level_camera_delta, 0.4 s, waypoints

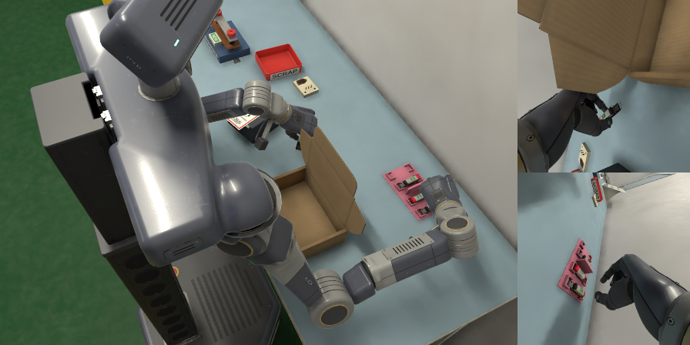R 451 955 588, 48 77 42, -39 -24 89, 10, tips 15 29 125, 15 65 126, 6 43 74, -10 41 66, -21 39 59. L 116 961 786, 8 93 36, -98 0 22, 3, tips 15 -33 124, 16 -58 125, 6 -44 73, -10 -40 65, -21 -39 58. Base. Camera 1032, 0 82 57, 100 1 0

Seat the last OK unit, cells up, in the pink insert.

R500501500500500500499t500500500i500499500m500500500r500500500l500500500 L500494501500500500497t501489496i502511496m500500495r500500495l501499496 B500500500
